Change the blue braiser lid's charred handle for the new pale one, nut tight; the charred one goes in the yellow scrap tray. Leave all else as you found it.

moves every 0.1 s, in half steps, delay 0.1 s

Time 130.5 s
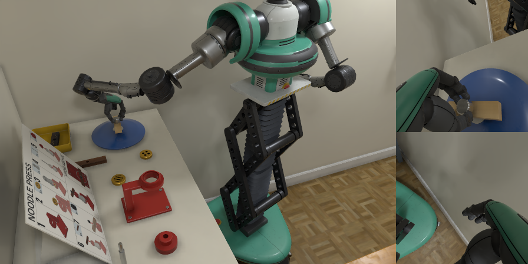C536 R587724600527590466443543570096t515488623i521606624m504606625r487607622l472604602e642643540 L412687532500600500426500432019t516469623i525436625m506435625r489457556l478458551e463623484

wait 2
Lt497484494i498509497m500508497
Lt499495499i499503499m500502499
Lt500501500i500499500m500499500
L500494500499498499500t500501500i500499500m500499500
L500490500t500502500i500498500m500498500
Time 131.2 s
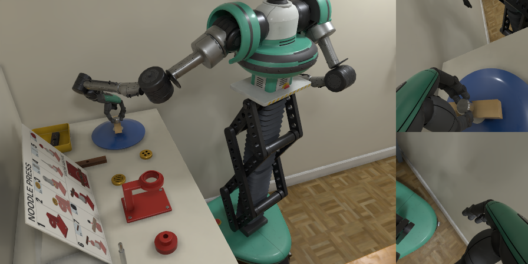C536 R587724600527590466443543570096t515488623i521606624m504606625r487607622l472604602e642643540 L412687532500600500426500433021t516471624i525435625m505434625r489457556l478458551e463623484

L500478500t500502500i500498500m500498500
L500462500t499506500i500494500m500494500r500501502l500501501
L501442499t499512501i500489500m500489500r500502504l500502504
L507430498500500500500t499516501i499485500m501485500r501503505l501502506
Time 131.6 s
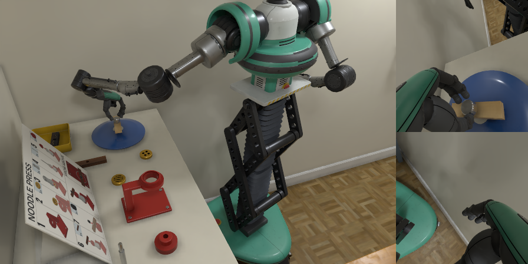C536 R587724600527590466443543570096t515488623i521606624m504606625r487607622l472604602e642643540 L411681532500600499426500432030t516475624i525430625m505430625r490458557l478458551e463620482

L523422499500490500500t500515501i499487500m501487500r500501506l501501503
L540424501500480500500l501500502
L557434503500474500500r500500504l500500502
L562446503501470499500r500500502
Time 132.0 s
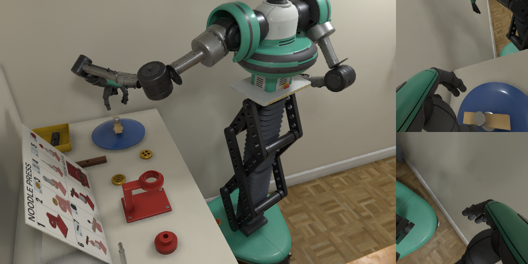C536 R587724600527590466443543570096t515488623i521606624m504606625r487607622l472604602e642643540 L417665533500600499432499426061t515491625i524415625m506415625r490459563l478460556e467613469

L559454500500470497500r500500502
L548460501499474499500l500500502
L537470501500480500500r500500501
L526482502501486499500l501500501
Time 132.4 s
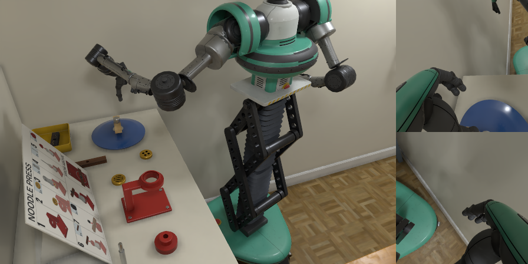C536 R587724600527590466443543570096t515488623i521606624m504606625r487607622l472604602e642643540 L429656534500600499448499414062t515492625i524415625m506415625r490459565l478460558e477620462

L513490501l501501501
L503498500499498499500
L500500500
hold
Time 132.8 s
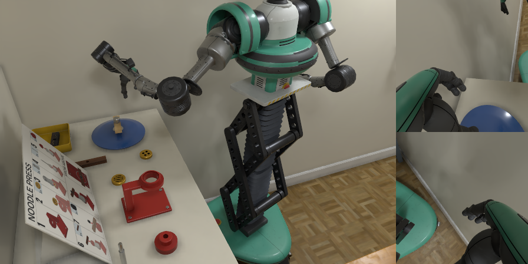C536 R587724600527590466443543570096t515488623i521606624m504606625r487607622l472604602e642643540 L431654534500600499453500412062t515492625i524415625m506415625r490460566l479461560e479621462

hold
hold
hold
hold
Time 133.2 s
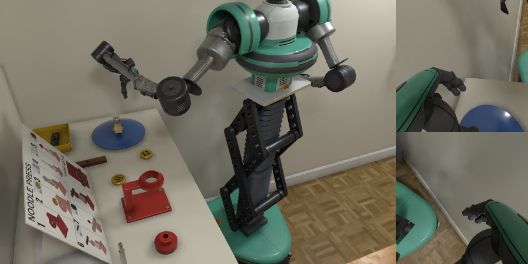C536 R587724600527590466443543570096t515488623i521606624m504606625r487607622l472604602e642643540 L432654534500600499452500412062t515492625i524415625m506415625r490460566l479461560e479621462

hold
hold
hold
hold
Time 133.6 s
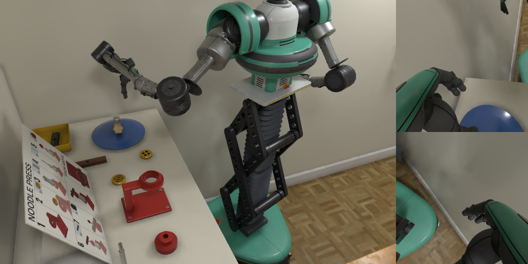C536 R587724600527590466443543570096t515488623i521606624m504606625r487607622l472604602e642643540 L432654534500600499452500412062t515492625i524415625m506415625r490460566l479461560e479621462

done
